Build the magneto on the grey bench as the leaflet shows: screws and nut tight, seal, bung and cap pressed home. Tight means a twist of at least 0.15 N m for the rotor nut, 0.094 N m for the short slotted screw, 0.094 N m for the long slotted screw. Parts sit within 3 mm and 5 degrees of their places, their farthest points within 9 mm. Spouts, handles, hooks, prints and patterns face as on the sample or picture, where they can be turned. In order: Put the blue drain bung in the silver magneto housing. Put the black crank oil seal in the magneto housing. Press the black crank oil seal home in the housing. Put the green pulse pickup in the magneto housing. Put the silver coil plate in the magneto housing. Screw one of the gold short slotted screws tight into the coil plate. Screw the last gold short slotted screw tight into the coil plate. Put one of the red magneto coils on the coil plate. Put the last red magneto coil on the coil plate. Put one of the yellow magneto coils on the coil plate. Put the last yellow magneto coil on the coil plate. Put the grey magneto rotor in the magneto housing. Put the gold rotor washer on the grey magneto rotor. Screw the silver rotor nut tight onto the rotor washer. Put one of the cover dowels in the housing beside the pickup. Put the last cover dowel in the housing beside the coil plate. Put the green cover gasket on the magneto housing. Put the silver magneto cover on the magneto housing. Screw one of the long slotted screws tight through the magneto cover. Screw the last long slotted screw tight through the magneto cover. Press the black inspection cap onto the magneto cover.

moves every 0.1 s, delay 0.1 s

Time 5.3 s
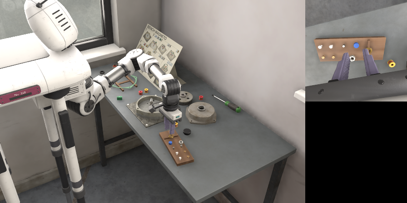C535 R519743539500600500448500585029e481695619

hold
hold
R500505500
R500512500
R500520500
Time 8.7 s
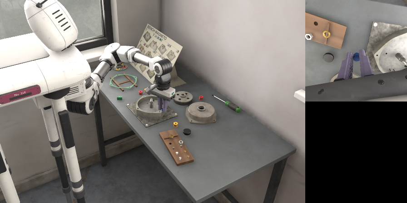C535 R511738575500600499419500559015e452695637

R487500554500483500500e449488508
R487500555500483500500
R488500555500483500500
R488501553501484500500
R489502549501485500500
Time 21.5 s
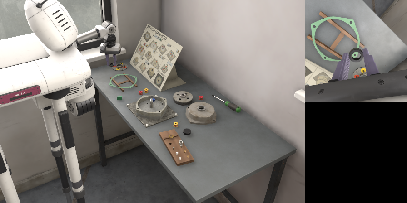C535 R441737682499600501401499512030e371694628

R538501452
R538501452
R538500453
R538500453
R538500453
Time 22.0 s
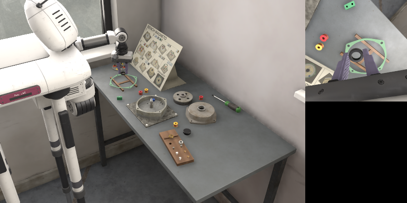C535 R460738658499600501401499512030e375691630

R537500453
R537500454
R537500453
R537500453499500500500
R536500454
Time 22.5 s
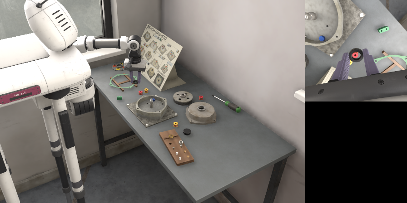C535 R479738634499600501401499512030e390686635

R534501458e539489507
R529503463
R524506470e533506508
R519510476e528516510
R513514484e519516508
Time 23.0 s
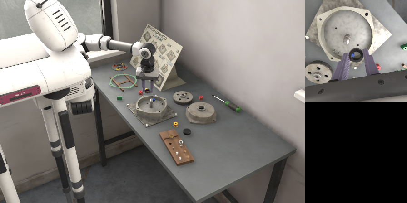C535 R494739613499600501401499511030e409683639

R507515491e510508504
hold
R501503500
hold
R500501500
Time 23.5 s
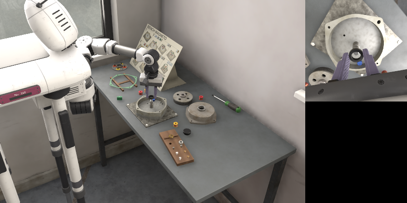C535 R498744608500600501401499511030e415687641

hold
R499503500
R500507500
R500512500
R500515500
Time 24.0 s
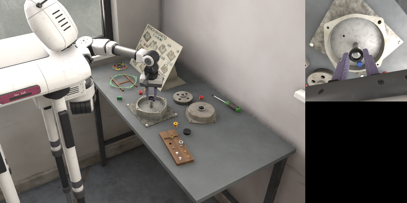C535 R498746608499600501401499511030e415688641

R500513500
R500510500
R500505500
R500502500
hold
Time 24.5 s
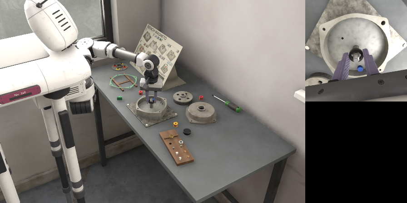C535 R498751608500600501401499512030e415690642

hold
R500501500
R500503500
R500508500
R500514500
R500517500
R500517500
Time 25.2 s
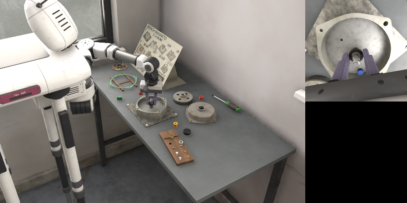C535 R498755608500600501401499512030e416692642

R500512500
R500507500
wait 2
R500504500
R500506500
R500508500
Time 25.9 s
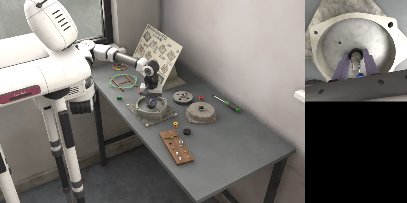C535 R498759608500600501401500512030e416694643

R500509500499499500500
R500509500
hold
hold
hold
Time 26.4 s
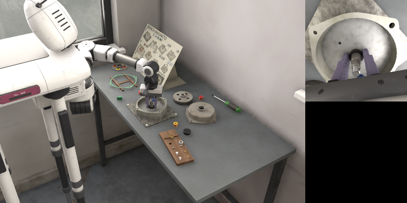C535 R498760608500600500401500511030e416695643

R500509500
R500512500
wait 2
R500508500
R500504500
R500501500
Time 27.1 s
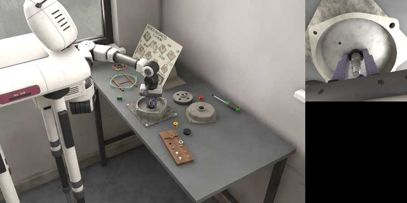C535 R498760608500600500401500511030e416695643

R500500500
R500499500
hold
hold
hold
R500500500500500500510
R500500500500500500505
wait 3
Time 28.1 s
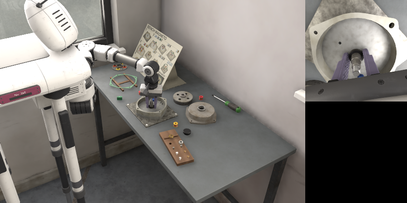C535 R498760608500600500401500511030e416695643

hold
hold
R500497500
R500494500
R500493501
R500495500
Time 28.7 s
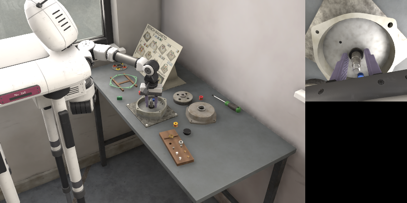C535 R498758608500600500401500511035e416694643

R500497500
R500498500
hold
hold
R500500500500500500486
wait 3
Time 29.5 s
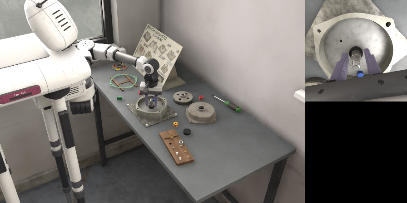C535 R498757609500600500401500511035e415693643

hold
hold
R500501500
R500503500
R500505500
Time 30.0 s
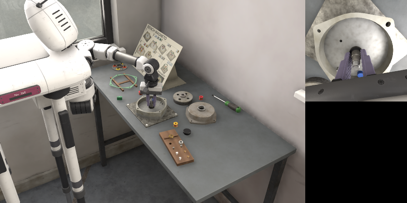C535 R498757609500600500401500511021e415693643

R500504500
hold
hold
R500504500
R500507500
R500509500
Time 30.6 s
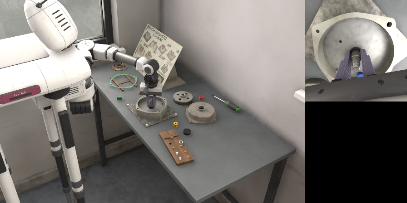C535 R498758609500600500401500511021e416694643

R500512500
R500514500
R500515500
R500516500
hold
hold
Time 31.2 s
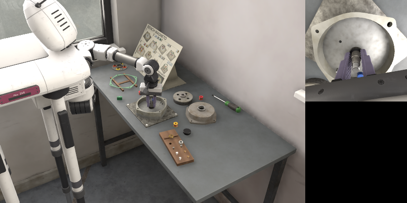C535 R498758609500600501401500511021e416694643

R500505500
R500492500
R500471500
R497453501
R484455508500499500500
R470469517500497500517
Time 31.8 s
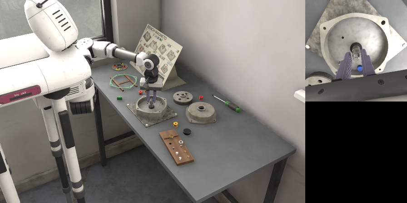C535 R498748609500600500401500511021e414689642

R457483523500496500500
R451493526500496500500
R449499527500495500500
R449501528500495501500
R450503527500495501500
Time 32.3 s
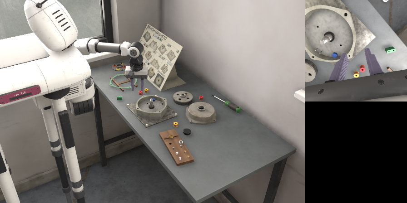C535 R477739620501600500400501504038e389690636

R453506525500496501500
R462513520500497500500
R472520515500497500500
R483528509
R490531505
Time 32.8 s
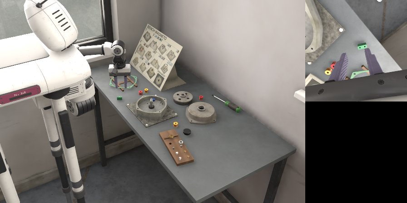C535 R456744632500600500400500497038e367698626

R496528503
R499521501
R500511500
hold
hold
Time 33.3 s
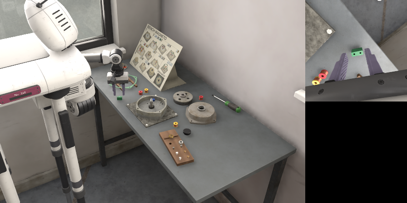C535 R453756633500600500400500496038e364704625

hold
R500505500
R499510501
R499514501
R500514500
R500512500
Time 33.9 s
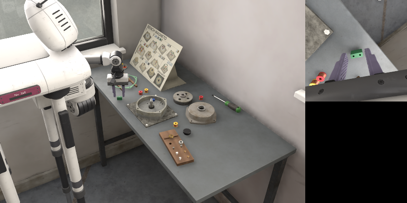C535 R453759633500600500400500496038e364706625

R500510500
hold
R500502500
R500501500
R500501500500499500462
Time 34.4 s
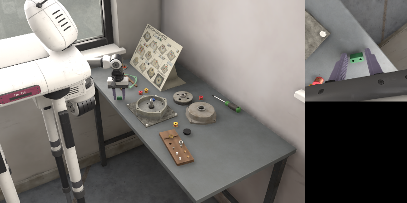C535 R453763633500600500400500496038e364708625

hold
hold
hold
hold
hold
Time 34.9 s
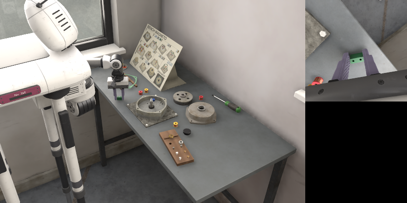C535 R453764633500600500400500496028e364708625

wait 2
R500495500
R500488500
R500475500
R501463500500501500500
R508454498500505501500
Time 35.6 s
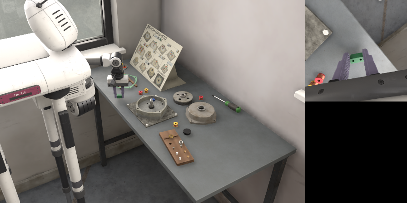C535 R453759633500600500400500496028e364705625

R518452495500509501500
R533464490500517500500
R545479486500524500500
R553492484500528500500
R556498484500529500500
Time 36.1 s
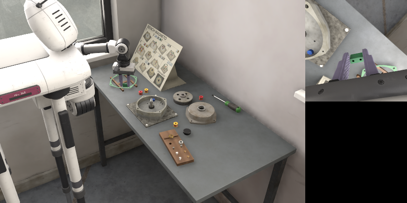C535 R465739630499600500402499518028e377695632

R556501484500529499500
R555501484500529499500
R554501484500529499500
R551502485500527500500
R543506487500523500500
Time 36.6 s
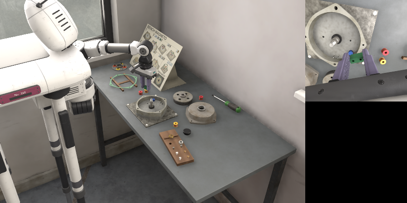C535 R493739621499600500424499565028e408695642

R533511490500518499500
R523518493500513499500
R516523495500508499500
R509523498501504500500
R503519499500502500500
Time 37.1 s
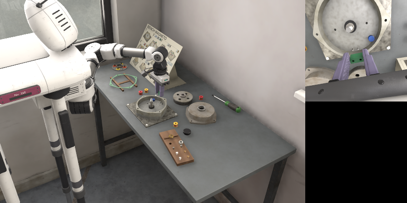C535 R509746616500600500446500584028e425699644

R500510500
hold
R500500500
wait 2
R500501500
R499503500
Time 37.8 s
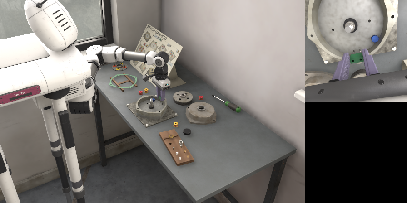C535 R510751616500600500448500585028e426701644

R499506500
R500510500
R500512500
R500513500
R500511500
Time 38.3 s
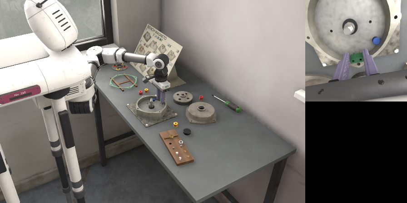C535 R510755616499600500448500585028e426703644

R500508500
R500504500
hold
hold
R500501500501500500510
R500501500501500500505
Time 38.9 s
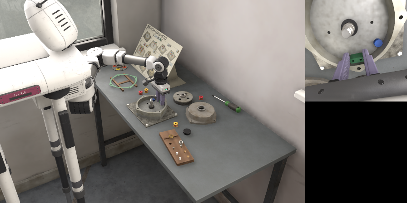C535 R510758616500600500448500585028e426705645

hold
hold
hold
hold
hold
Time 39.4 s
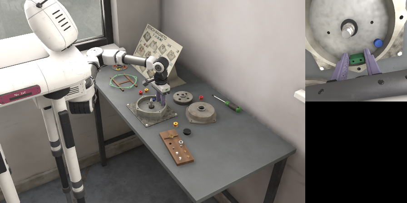C535 R510758616500600501448499585033e426705644

hold
R500490500
R499479501
R497466506500498500500
R492461513500494500500
R484467527500489500500
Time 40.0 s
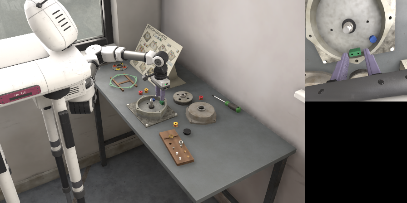C535 R510748617500600501446499584033e425701644

R476480540500484500500
R472491549500481500500
R471497550500480500516
R471500550500480500500
R470501551500480500500
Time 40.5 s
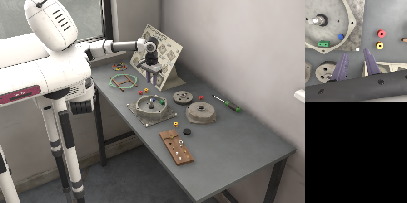C535 R497740639500600501423500564034e410697643

R470500551500480500500
R470500551501480500500
R470500550501480500500
R470500550501480500500
R471500551500480500500
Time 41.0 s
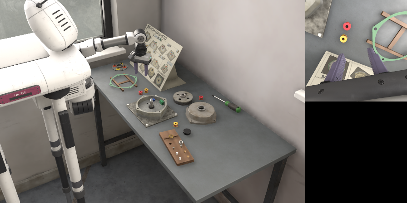C535 R482740665500600500406500533049e398698641

R471500551500480500500
R470500550501479500500
R470499550501479501500
R470499551501480501500
R471500551501481500500
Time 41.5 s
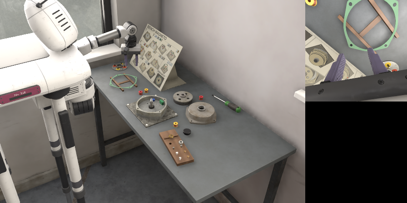C535 R467740691500600500400500497049e394698640

R471500550501480500500
R471499550501480500500
R472500548501481500500
R474502545501483500500
R479509538501485500500
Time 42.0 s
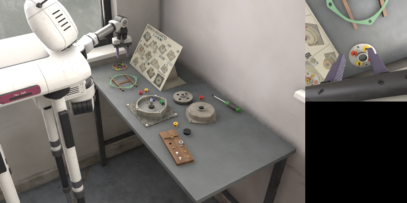C535 R452741716500600500407500463049e402698642

R484516530502489500500
R490524520501492500500
R494529513501495501500
R497527507
R500520503
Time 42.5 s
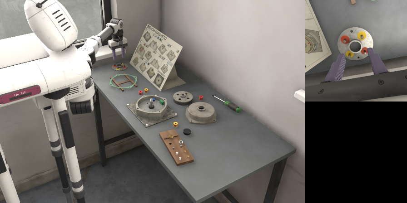C535 R445751728500600500414500448049e413702644

R500511501
hold
hold
hold
R501506500
R502513500
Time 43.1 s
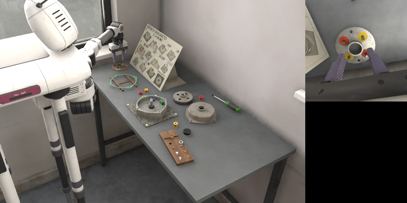C535 R445756729499600501414500448049e413705644

R501517499
R501516499
R500514500500499499500
R500512500
R500507500
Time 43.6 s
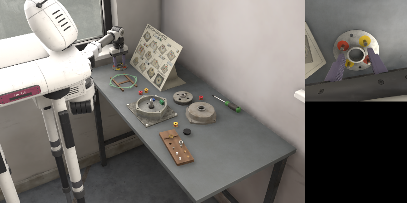C535 R446763728500600501415500448049e412709645

hold
R500500500
R500500500500500500460
R500500500500500500460
R500500500500500500460
hold
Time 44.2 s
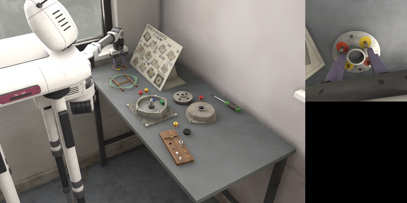C535 R446765728500600501415501448041e411710645

R500500500500500500490
R500500500500500500490
R500500500500500500490
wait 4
R501489497
R503479492500501500500
R508473477
R513477463
